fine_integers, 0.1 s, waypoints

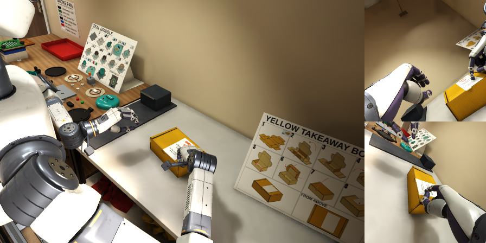R 524 -65 855, 11 22 -97, 42 87 25, 0, tips 33 78 94, 27 111 121, 5 40 64, -10 38 59, -22 38 55. L 425 138 958, 85 -4 -53, -53 8 -85, 14, tips 15 -32 124, 21 -62 125, 4 -61 125, -13 -62 122, -28 -64 110. Base. Camera 72 -609 1575, 50 64 -59, 81 -58 6
52366,-6549,85549,6857,29878,3739,0,3323,7805,9407,2727,11067,12124,496,3978,6404,-985,3774,5904,-2202,3762,5452,42482,13837,95766,-15176,16912,-8880,1441,1482,-3207,12435,2079,-6163,12508,442,-6132,12485,-1252,-6162,12163,-2779,-6401,10953,0,0,0

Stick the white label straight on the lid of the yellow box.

47960,-6304,85398,6703,29937,3685,42,3319,7811,9410,2927,10906,12129,493,3980,6395,-987,3781,5886,-2155,3738,5494,42453,13754,95706,-15178,16911,-8873,1487,1478,-3222,12390,2076,-6145,12503,444,-6117,12477,-1251,-6138,12166,-2782,-6405,10951,-1,-13,-1
